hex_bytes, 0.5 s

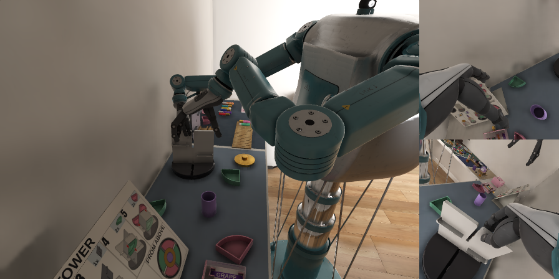R -107 481 908, 11 99 -3, 2 -4 -100, 2, tips 15 37 124, 24 54 124, 8 54 125. L -39 312 576, 0 100 0, 100 0 8, 96, tips 15 12 123, 23 -106 124, 6 -106 125. Base. Camera 1465, -1 49 87, 100 2 0

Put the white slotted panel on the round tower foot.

7DB7F681B80685580AF6B7F76DF86B81B8848338218A485A800800800800800800000800800800800800800800800800800800800
